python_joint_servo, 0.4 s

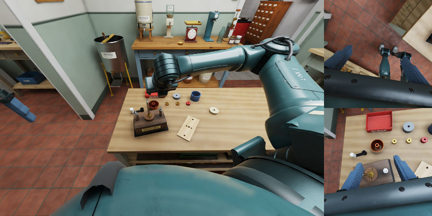R joints 99 46 -95 127 -123 88 93, 474 -168 234, 61 -11 -79, -19 -98 -1, 68. L joints 121 60 -104 106 -72 98 -135, 421 292 299, 0 0 -100, 0 -100 0, 110. Torso joints 401. Base. Head -23 46. Camera 104 -31 530, 64 -27 -72, -39 -92 0
right.servo_j([1.724, 0.802, -1.661, 2.212, -2.139, 1.538, 1.620])
right.gripper.move(0.068)
left.servo_j([2.106, 1.053, -1.818, 1.853, -1.259, 1.713, -2.351])
left.gripper.move(0.110)
torso.move(0.401)
base.move(0.000, 0.000, 0.000)
head.move(-0.398, 0.799)

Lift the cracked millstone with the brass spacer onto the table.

right.servo_j([1.648, 0.605, -1.691, 2.268, -2.208, 1.640, 1.837])
left.servo_j([2.108, 1.052, -1.817, 1.853, -1.258, 1.714, -2.350])
head.move(-0.397, 0.798)
